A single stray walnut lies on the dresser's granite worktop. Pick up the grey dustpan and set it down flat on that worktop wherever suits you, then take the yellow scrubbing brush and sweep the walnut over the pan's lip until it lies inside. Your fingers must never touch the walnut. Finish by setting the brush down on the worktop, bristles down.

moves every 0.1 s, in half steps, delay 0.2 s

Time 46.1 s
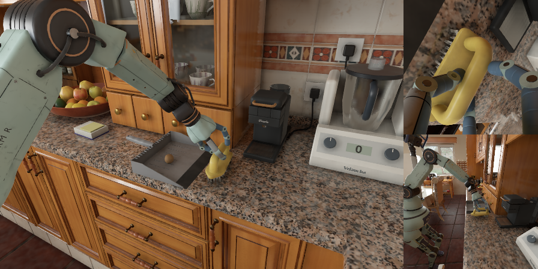C528 R512610429556582514580451464038t500484648i531517648m472515646e439511360

Rt500495500i506502500m495501500
Rt500479497i514508499m484510500
Rt500463495i521513499m477515500
Rt500468496i514510499m483512500
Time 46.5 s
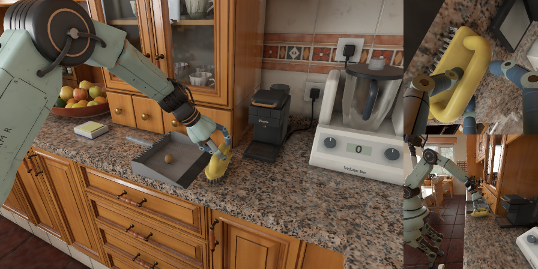C528 R512610429556582514580451464047t500479649i534518648m469515646e439511360

Rt500484499i505505499m493506500
Rt500499501i496499500m503499500
Ri494497500m506497500
hold
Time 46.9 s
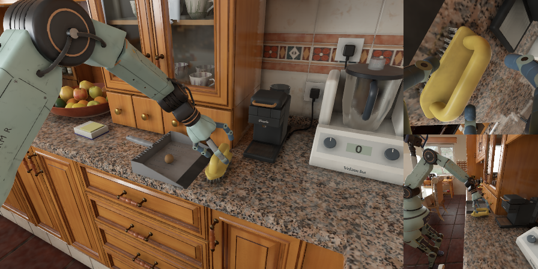C528 R512610429556582514580451464093t500447646i548528647m452528647e439511360

Rt500501500
Rm501500500
hold
hold
hold
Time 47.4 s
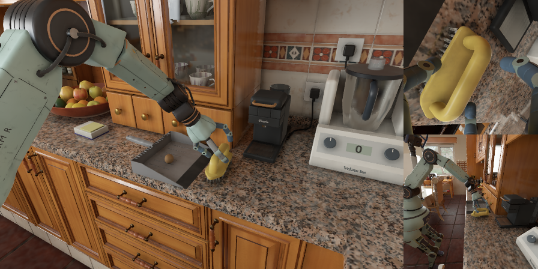C528 R512610429556582514580451464085t500449646i544526647m456525647e439511360

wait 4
R496494499
R490488499
R484476496
R477462492
R473450485
R471440478
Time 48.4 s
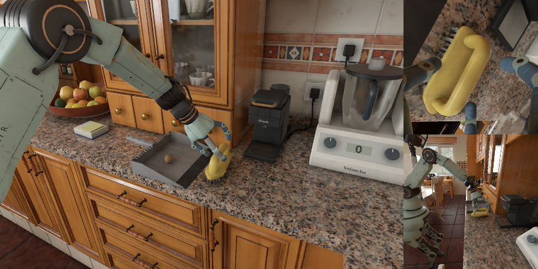C528 R509605428556582514580451464085t500449646i544526647m456525647e437507357

R476430467
R483424457
R488428454
R491434456
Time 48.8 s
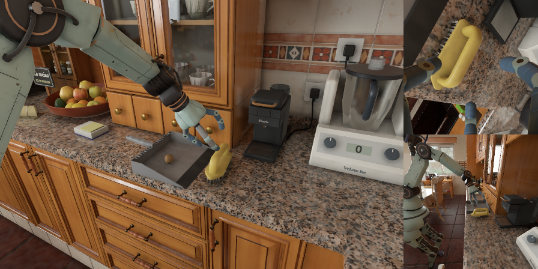C528 R503590421556581514580451464085t500449646i544526647m456525647e430498346

R492446465
R493456475
R497472483
R500484489
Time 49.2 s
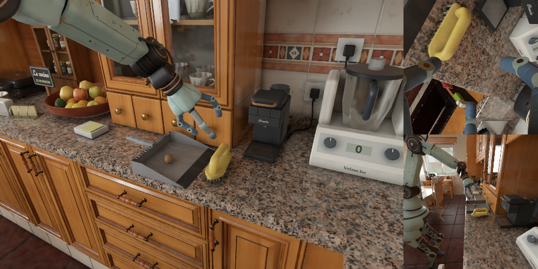C528 R501577413556582514580451464085t500449646i544526647m456525647e425492337

R500492494
hold
hold
hold
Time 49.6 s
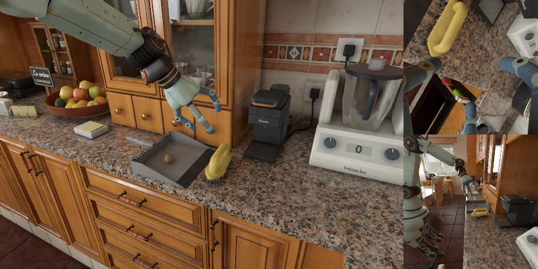C528 R501575412556582514580451464085t500449646i544526647m456525647e424491335

hold
hold
hold
hold
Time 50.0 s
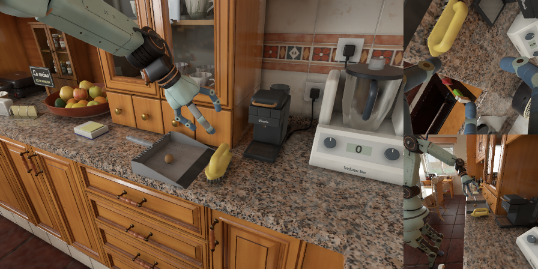C528 R501575412556582514580451464085t500449646i544526647m456525647e425491335

hold
hold
hold
hold
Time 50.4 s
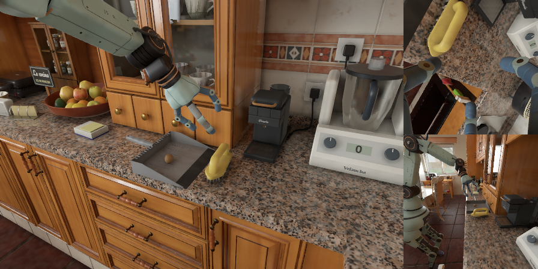C528 R501575412556582514580451464085t500449646i544526647m456525647e425491335

done
